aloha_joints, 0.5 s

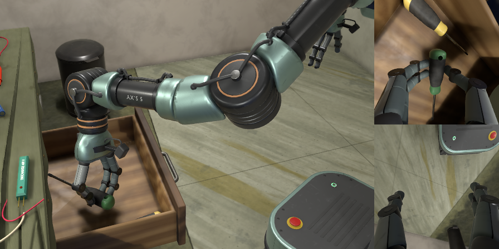R joints -13 0 126 0 -112 -90, 329 -237 79, 0 0 -100, 0 100 0, 126, tips 0 -75 146, 12 74 147, -12 74 147. L joints 2 54 71 40 -89 -92, 349 650 55, -20 20 -96, -19 95 24, 26, tips 0 22 144, 12 -21 146, -12 -21 146. Torso joints 542. Camera -224 958 693, 57 -57 -59, -70 -71 0
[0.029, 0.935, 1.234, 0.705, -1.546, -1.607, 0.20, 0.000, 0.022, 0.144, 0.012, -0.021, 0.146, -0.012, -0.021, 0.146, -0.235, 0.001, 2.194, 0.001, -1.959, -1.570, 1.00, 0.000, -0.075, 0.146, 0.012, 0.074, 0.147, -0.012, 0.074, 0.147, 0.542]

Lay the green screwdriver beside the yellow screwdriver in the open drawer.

[0.017, 0.922, 1.260, 0.732, -1.638, -1.221, 0.09, 0.000, -0.002, 0.134, 0.012, 0.000, 0.138, -0.012, -0.003, 0.138, -0.235, 0.001, 2.194, 0.001, -1.959, -1.570, 1.00, 0.000, -0.075, 0.146, 0.012, 0.074, 0.147, -0.012, 0.074, 0.147, 0.543]
